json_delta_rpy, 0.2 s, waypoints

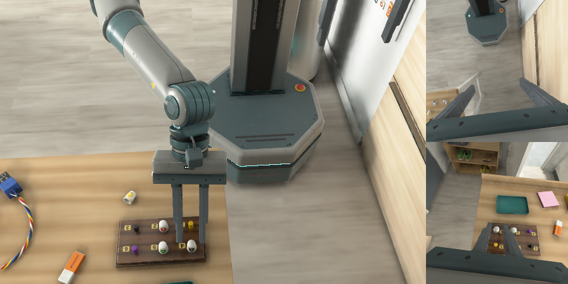R 894 -307 67, 53 -4 -85, -8 -100 0, 31. L 556 52 249, 0 0 -100, 0 100 0, 128. Camera 1224 -287 797, -60 4 -80, 6 100 0

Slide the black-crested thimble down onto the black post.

{"right": {"position": {"x": -0.7, "y": -0.5, "z": -11.5}}, "left": {"position": {"x": 0.1, "y": 0.0, "z": 0.0}, "rotation": {"roll": 0.0, "pitch": -0.1, "yaw": 0.0}}}
